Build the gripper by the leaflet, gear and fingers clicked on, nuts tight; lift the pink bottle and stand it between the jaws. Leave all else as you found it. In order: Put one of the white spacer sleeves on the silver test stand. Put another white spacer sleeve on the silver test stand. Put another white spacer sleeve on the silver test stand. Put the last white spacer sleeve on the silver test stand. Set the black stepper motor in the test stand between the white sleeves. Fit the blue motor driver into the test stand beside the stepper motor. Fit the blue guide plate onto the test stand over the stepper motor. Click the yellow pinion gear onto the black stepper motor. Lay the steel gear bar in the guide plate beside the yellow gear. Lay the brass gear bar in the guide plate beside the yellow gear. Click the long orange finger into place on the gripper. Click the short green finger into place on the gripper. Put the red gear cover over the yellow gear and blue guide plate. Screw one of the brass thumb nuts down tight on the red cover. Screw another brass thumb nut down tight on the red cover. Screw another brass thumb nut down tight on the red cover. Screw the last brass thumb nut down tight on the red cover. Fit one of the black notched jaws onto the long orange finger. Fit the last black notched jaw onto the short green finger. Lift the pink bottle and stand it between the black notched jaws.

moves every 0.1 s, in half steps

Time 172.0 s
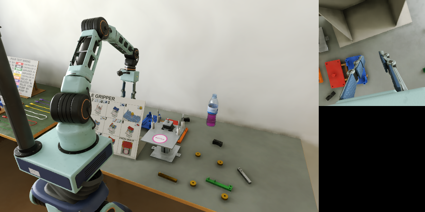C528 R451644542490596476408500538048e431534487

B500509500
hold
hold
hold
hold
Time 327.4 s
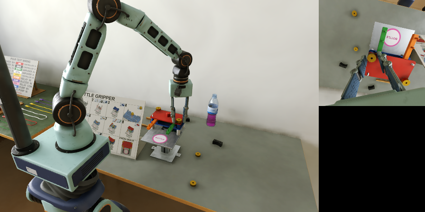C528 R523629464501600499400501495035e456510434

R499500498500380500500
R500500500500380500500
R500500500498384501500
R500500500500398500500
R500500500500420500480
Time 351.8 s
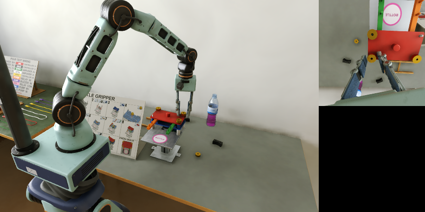C528 R530629480501600500400501502035e466516437

R500500500500386500500
R498500501500386500500
R500500500500386500500
R502500499500388500500
R500500500500390500500
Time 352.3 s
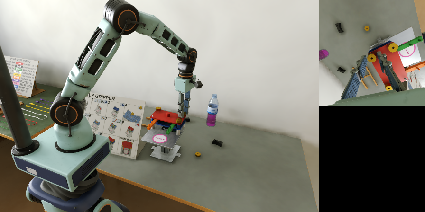C528 R530629480501600500450500413035e470517431

R500500500500400500500
R500500500500424500480
R500500500500486500500
R500500500500550500500
R500500500500590500500
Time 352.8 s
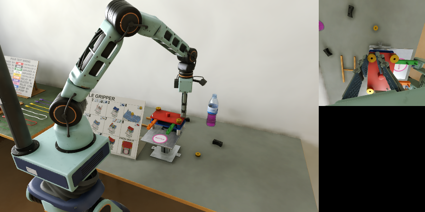C528 R530629480501600500483500402024e471518429

R500500500500606500500
R500500500500612500500
R500500500500612500500
R499500498500614500500
R499500498500614500500
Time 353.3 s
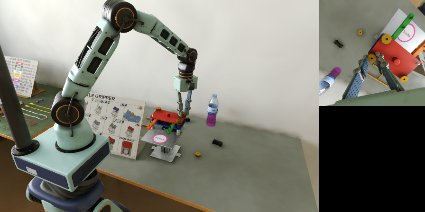C528 R530629480501600500407501464024e467516435

R499500498500614500500
R499500498500614500500
R497500500498614501500e492500516
R497500500498614501500
R497502500500614500500
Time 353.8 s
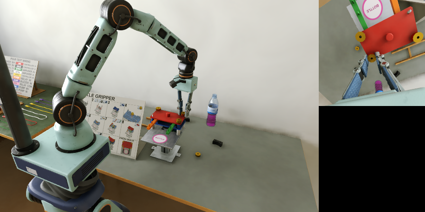C528 R530629480501600500424501565024e464516441

R497502500500612500500
R497502500501612502500
R497502500501614502500
R497502500501614502500
R497502500501614502500
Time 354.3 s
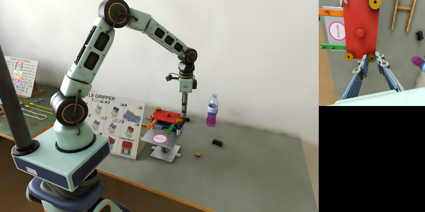C528 R530629480501600500509500600024e460516447

R497502500500614500500
R498502501500614500500
R498502501501612502500
R498502501501612502500
R498502501498614501500
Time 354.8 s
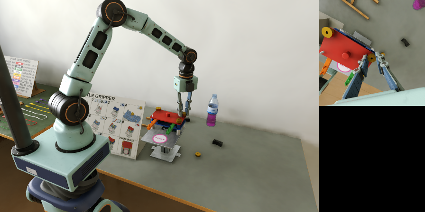C528 R530629480501600500595499530024e457517453

R498502501498612501500
R498502501500614500500
R498502501500610500500
R500502503500600500500
R501502502500582500500
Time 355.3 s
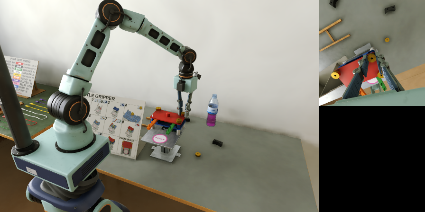C528 R530629480501600500576499435024e454519460

R501502502500548500500
hold
hold
hold
R501502502500466500511e508496484
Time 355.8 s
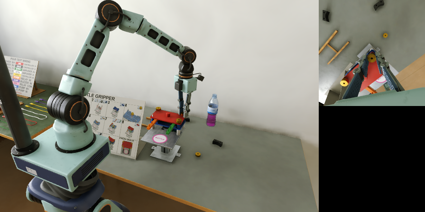C528 R530629480501600500560499420024e453520462

R500502500500430500500
R500500500500406500500
R500498500500392500500
R500500500500388500500
R500500500500386500500
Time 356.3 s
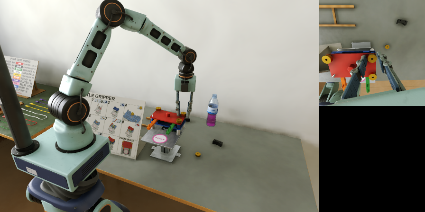C528 R530629480501600499600499493035e456518455

R500500500500386500500
R500500500500386500500
R500500500500388500500
R500500500500388500500
R500500500500386500500
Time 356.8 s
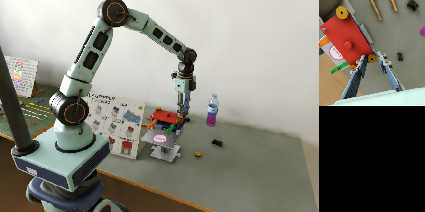C528 R530629480501600499563500577035e459516449

R502498499500386500500
R500498500500386500500
R500500500501386502500
R500502500500388500500
R500500500500388500500
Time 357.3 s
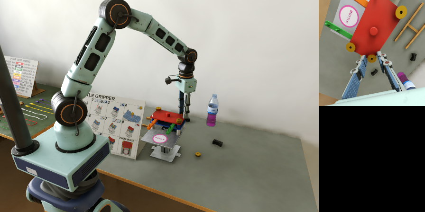C528 R530629480501600500453500589035e462516443

R500500500500386500500
R500500500500386500500e517500473
R500500500500386500500
R499500498500388500500
R500500500500388500500
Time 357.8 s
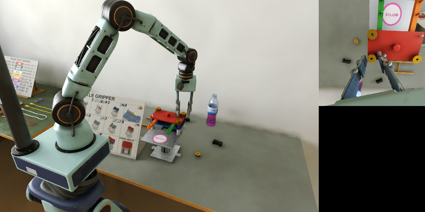C528 R530629480501600500400501502035e466516437

R500500500500386500500
R500500500500386500500
R500500500500388500500
R500500500500386500500
R500500500500388500500
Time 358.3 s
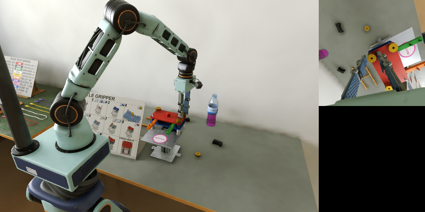C528 R530629480501600500441500419035e470517431

R500500500500402500500
R500500500500424500480
R500500500500486500500
R500500500500550500500
R500500500500590500500
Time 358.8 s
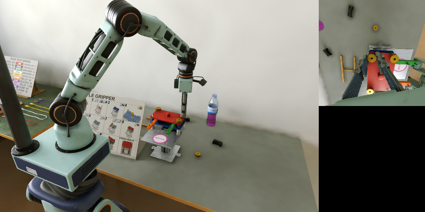C528 R530629480501600499483500402024e471518429

R500500500500608500500
R500500500500612500500
R500500500500614500500
R499500498500616500500
R499500498500614500500
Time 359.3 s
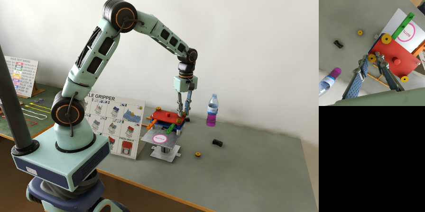C528 R530629480500600500406500465024e467516435

R499500498500614500500e489498515
R499500498500612500500
R499500498500612500500
R497502500500614500500
R497502500500614500500
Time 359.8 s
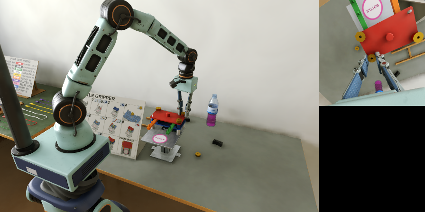C528 R530629480501600500424501565024e464516441

R497502500498614501500
R497502500498614501500
R497502500500614500500
R497502500500614500500
R497502500501614502500
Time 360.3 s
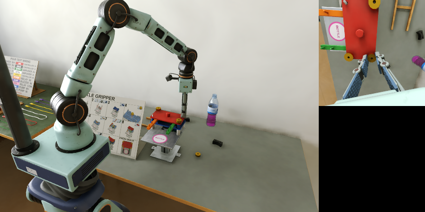C528 R530629480501600500521500598024e460516447

R497502500501612502500
R498502501500614500500
R497502502500614500500
R498502501500614500500
R498502501500614500500
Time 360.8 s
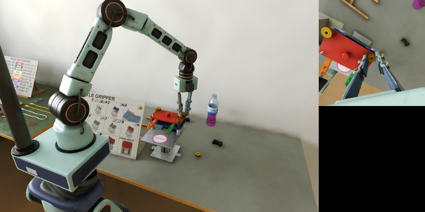C528 R530629480501600500596499529024e457517454

R498502501500614500500e492506520
R498502501501614502500
R500502503501612502500
R500502503498600501500
R500502503498580501500
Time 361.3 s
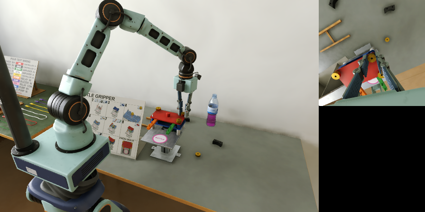C528 R530629480501600500575499433024e454519460

R501502502500548500500
hold
hold
hold
R501502502500466500511
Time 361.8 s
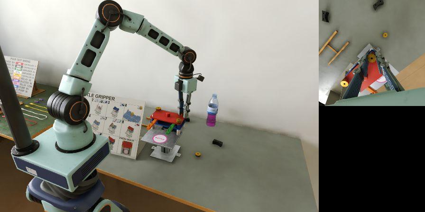C528 R530629480501600500559499419024e453519462

R501502502500432500500
R500502500500406500500
R499500498500392500500
R499500498500388500500
R500500500500388500500
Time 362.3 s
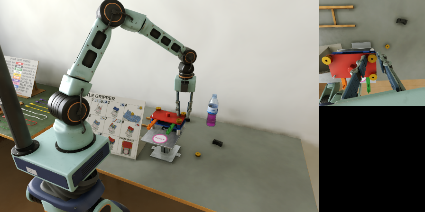C528 R530630480501600499600499491035e456518456

R500500500500388500500
R502500499500388500500
R502500499501388502500
R500500500501388502500
R500500500502388499500
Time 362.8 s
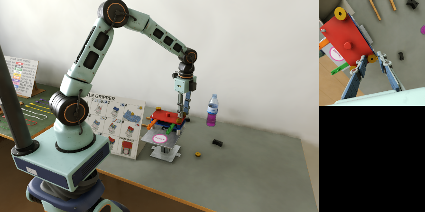C528 R530630480500600499558500582035e459516450

R500500500502386499500
R500500500500388500500
R500500500500388500500
R500500500500388500500
R500500500500388500500
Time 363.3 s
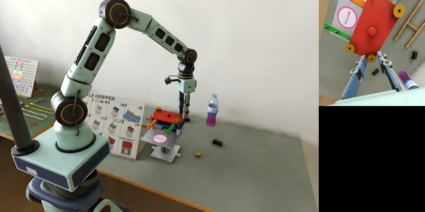C528 R530630480501600500457501590035e462516444

R500500500500388500500
R500500500500388500500e517502473
R500500500500388500500
R500500500500386500500
R500500500500388500500
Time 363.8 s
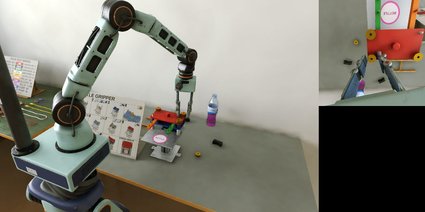C528 R530630480501600500402501518035e466516437

R500500500500388500500
R500500500500388500500
R500500500500386500500
R500500500500388500500
R500500500500392500500
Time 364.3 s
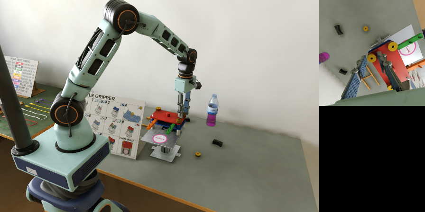C528 R530630480501600500445500416035e470517431

R500500500500404500500
R500500500500426500480
R500500500500486500500
R500500500500548500500
R498500501500588500500
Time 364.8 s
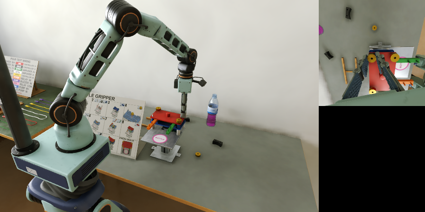C528 R530630480501600499483500401024e471518429

R500500500500606500500
R500500500500610500500
R500500500500612500500
R499500498500614500500
R499500498500614500500
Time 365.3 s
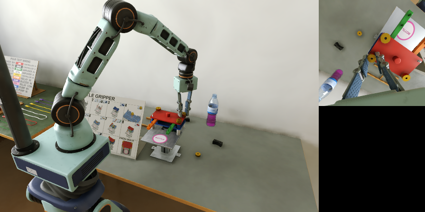C528 R530630480501600500405500470024e467516436

R499500498500612500500e490498517
R497500500500612500500
R497500500500612500500
R497500500500614500500
R497500500500614500500
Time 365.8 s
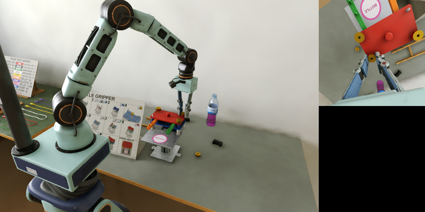C528 R530630480501600500420501560024e464516441

R497502500500612500500
R497502500500610500500
R497502500501612502500
R497502500501614502500
R497502500500612500500
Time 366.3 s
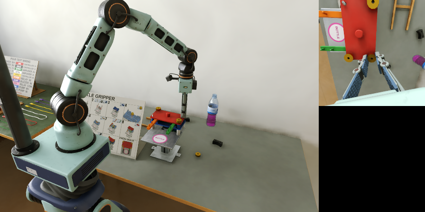C528 R530630480501600500513500599024e460516447

R498502501500612500500
R498502501500612500500
R498502501500614500500
R498502501501608502500
R500500500500466500500
